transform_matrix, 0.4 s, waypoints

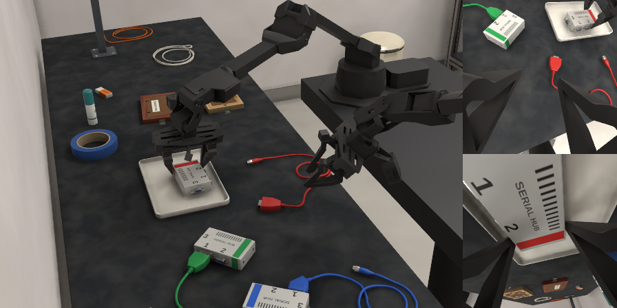R 592 -275 28, 6 -28 -96, 100 4 5, 66. L 399 -16 115, 61 -29 -74, -46 -89 -2, 50. Camera 811 897 773, -23 -82 -52, -96 29 -4
right matrix: -0.020 0.998 0.059 0.592 0.958 0.036 -0.284 -0.275 -0.285 0.051 -0.957 0.028; gripper: 0.066
left matrix: 0.650 -0.456 0.608 0.399 -0.350 -0.890 -0.294 -0.016 0.674 -0.021 -0.738 0.115; gripper: 0.050

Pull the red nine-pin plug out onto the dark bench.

right matrix: -0.025 0.999 0.046 0.590 0.956 0.037 -0.290 -0.277 -0.291 0.037 -0.956 0.027
left matrix: 0.650 -0.455 0.608 0.399 -0.349 -0.890 -0.294 -0.016 0.675 -0.021 -0.737 0.115
